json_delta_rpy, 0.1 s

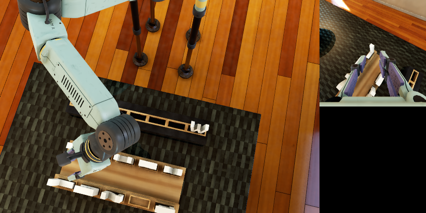R 821 -70 965, 40 -51 -76, -80 -60 -2, 36. Base. Camera 784 156 1745, -23 -6 -97, -27 96 1

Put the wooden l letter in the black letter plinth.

{"arm": {"position": {"x": 7.6, "y": -9.4, "z": -2.4}, "rotation": {"roll": 0.1, "pitch": 0.1, "yaw": -4.2}}}
